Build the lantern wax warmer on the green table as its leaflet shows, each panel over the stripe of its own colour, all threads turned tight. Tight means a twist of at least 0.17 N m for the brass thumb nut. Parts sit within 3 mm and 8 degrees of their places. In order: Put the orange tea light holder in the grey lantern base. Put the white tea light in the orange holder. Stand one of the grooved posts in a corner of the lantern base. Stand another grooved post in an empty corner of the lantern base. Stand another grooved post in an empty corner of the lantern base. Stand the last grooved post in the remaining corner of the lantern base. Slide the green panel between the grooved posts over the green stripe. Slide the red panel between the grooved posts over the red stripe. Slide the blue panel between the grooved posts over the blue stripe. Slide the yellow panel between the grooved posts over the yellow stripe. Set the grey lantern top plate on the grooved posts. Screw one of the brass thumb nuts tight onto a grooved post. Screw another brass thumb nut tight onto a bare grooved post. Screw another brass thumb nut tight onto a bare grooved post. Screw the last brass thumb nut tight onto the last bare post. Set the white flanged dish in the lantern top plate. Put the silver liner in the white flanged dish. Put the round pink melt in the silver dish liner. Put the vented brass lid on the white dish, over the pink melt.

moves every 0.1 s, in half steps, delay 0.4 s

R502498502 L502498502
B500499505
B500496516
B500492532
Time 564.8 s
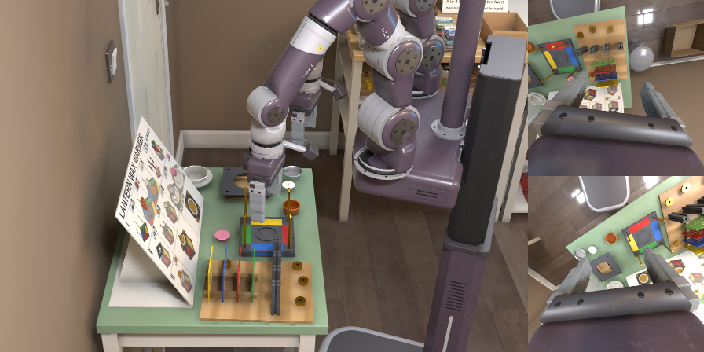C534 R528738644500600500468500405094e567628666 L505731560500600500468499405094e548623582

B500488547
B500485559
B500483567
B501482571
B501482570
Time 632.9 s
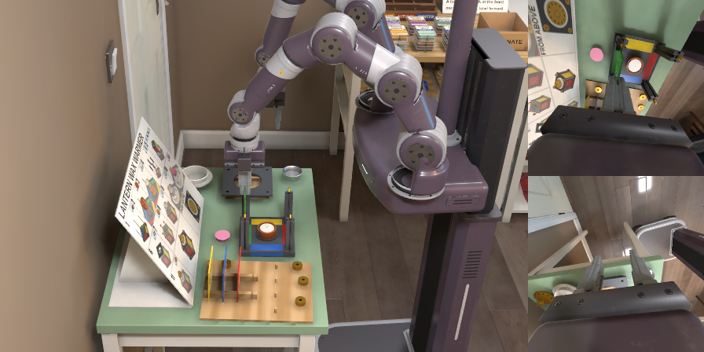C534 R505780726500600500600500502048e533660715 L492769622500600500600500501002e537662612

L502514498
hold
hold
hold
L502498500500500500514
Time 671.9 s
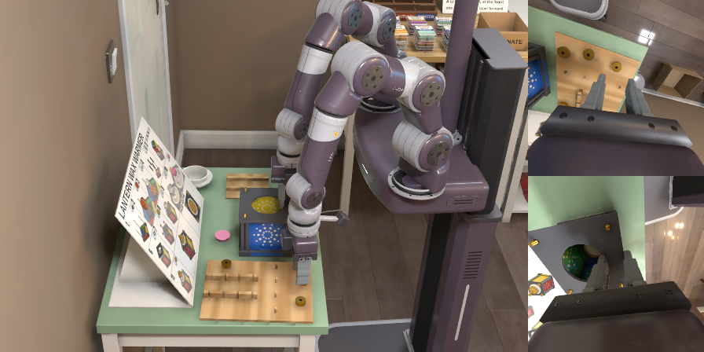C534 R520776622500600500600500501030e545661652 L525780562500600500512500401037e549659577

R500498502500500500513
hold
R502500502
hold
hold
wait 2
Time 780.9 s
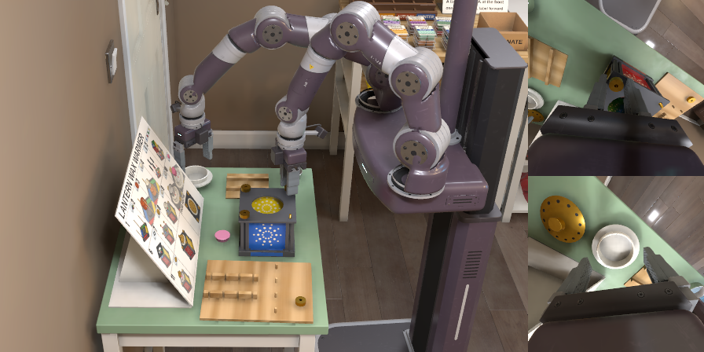C534 R454788686500600500567500574092e508687690 L519773637500600500552500414032e551656621

L502498500500396502500
L502498500500394500500
L502498498500394500500
L502498498500418500500
L502500500500460500500
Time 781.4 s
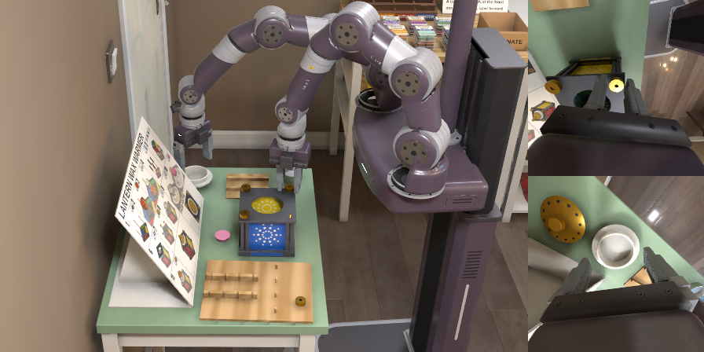C534 R454788686500600500567500574092e508687690 L519773637499600500600501495032e551656621

L502500500
hold
L502498498500500500485
hold
hold
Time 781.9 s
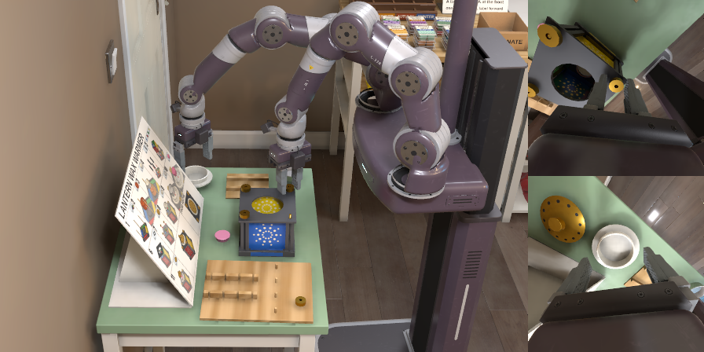C534 R454788686500600500567500574092e508687690 L519774637500600500586500550032e551656621

hold
L502498498500524502494
L502498498500566502500
L502498498500596500500
L502498498500604500500
L502498498500606500500
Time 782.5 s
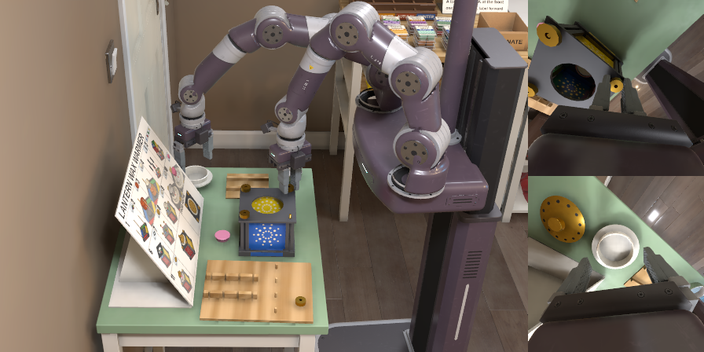C534 R454788687500600500567500574092e508687690 L519773637500600500587500549022e551656621

L502498498500606500500
L502498498500606500500
L500498498500606500500
L500498498500606500500
L500498498500606500500
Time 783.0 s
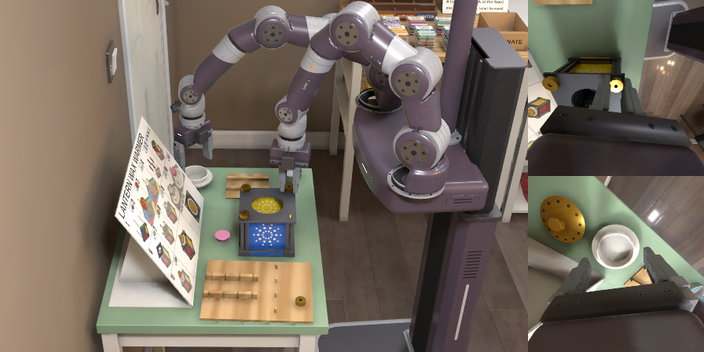C534 R454788687500600500567500574092e508687690 L519774637500600500593500463022e551656621

L500498498500606500500
L500498498500606500500
L500498500500606500500
L500498500500606500500
L500498500500606500500
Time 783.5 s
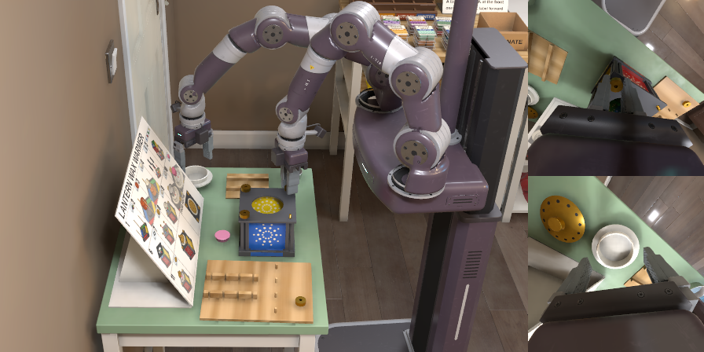C534 R454788687500600500567500574092e508687690 L519774637499600500522500402022e551656621

L500498500500606500500
L500498500500606500500
L500498500500606500500
L500498500500606500500
L502498500500606500500
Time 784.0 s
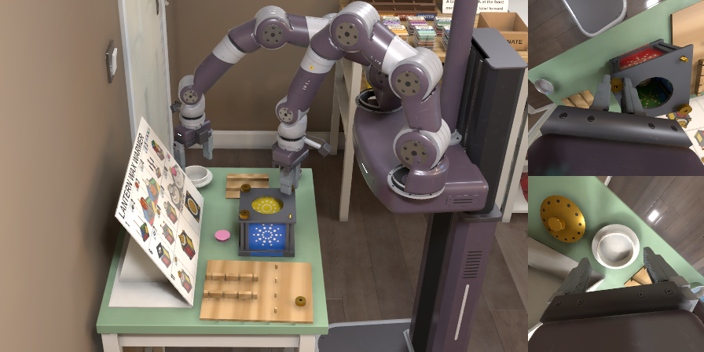C534 R454788686500600500567500574092e508687690 L519774637499600500431500428022e551656621

L502498500500606500500
L502498500500606500500
L502498500500606500500
L502498500500606500500
L502498500500606500500
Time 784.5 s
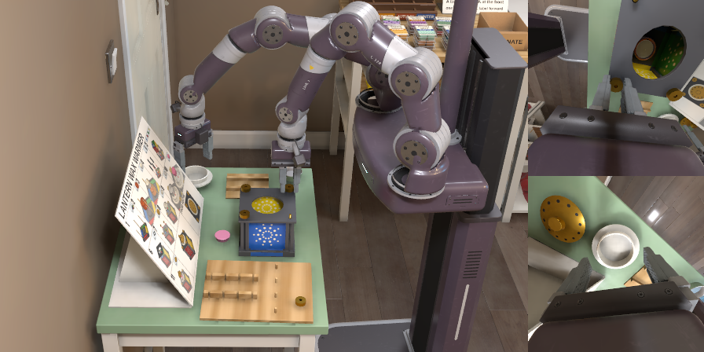C534 R454788686500600500567500574092e508687690 L519774637499600500402499518022e551656621

L502498500500606500500
L502498500500604500500
L502498500500606500500
L502498500500582500500
L502498500500540500500
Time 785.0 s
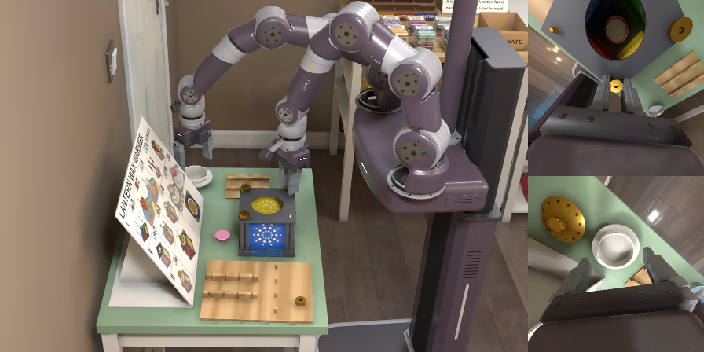C534 R454788686500600500567500574092e508687690 L519774637499600500460500592022e551656621

hold
L502498498500502500500
hold
hold
L502498500500500500510
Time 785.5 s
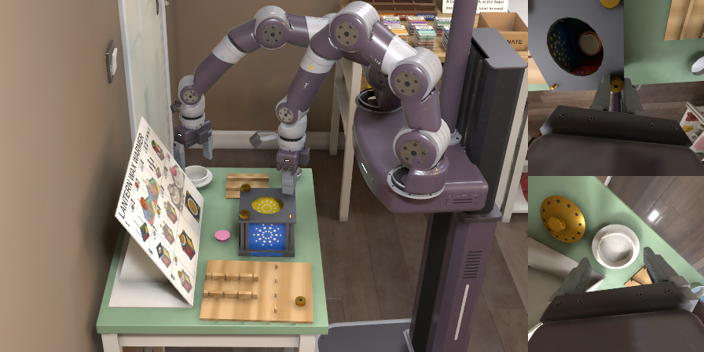C534 R454788686500600500567500574092e508687690 L519774637499600500525500597022e551656621

hold
hold
hold
hold
hold
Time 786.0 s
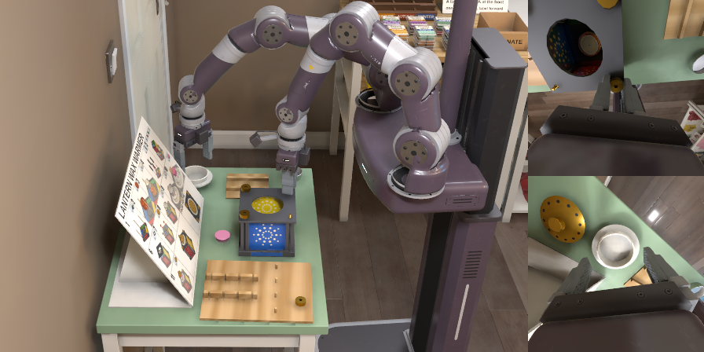C534 R454788686500600500567500574092e508687690 L519774637499600500526500597022e551656621

L502498498500476500500
L502498498500434500500
L502498498500404500500
L502498498500396500500
L502500500500394500500
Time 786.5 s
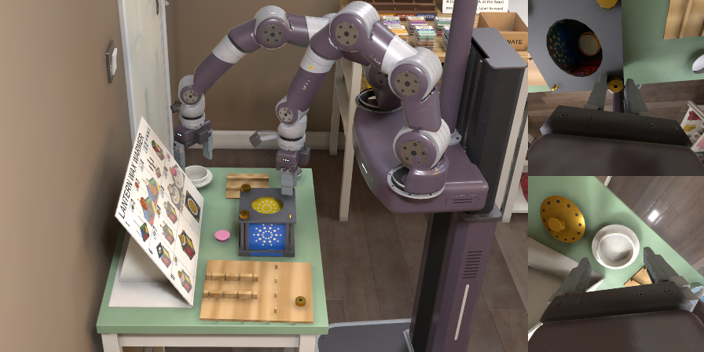C534 R454788687500600500567500574092e508687690 L519774637499600500520500598032e551656621

L502500500500394500500
L502498500500394500500
L502498498500394500500
L502498498500394500500
L502498498500394500500
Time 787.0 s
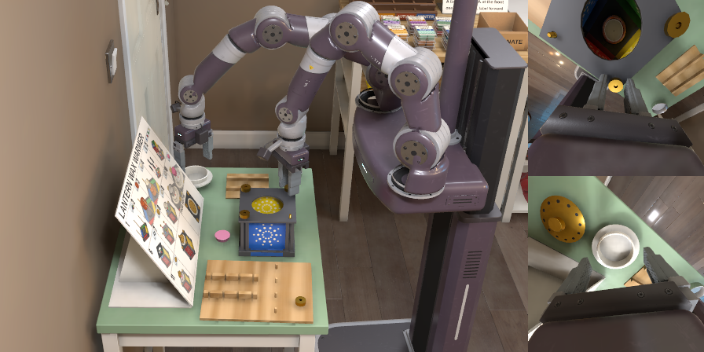C534 R454788686500600500567500574092e508687690 L519774637499600500433499574032e551656621

L502498500500394500500
L502500500500394500500
L502500500500396500500
L502498498500394500500
L502498498500394500500
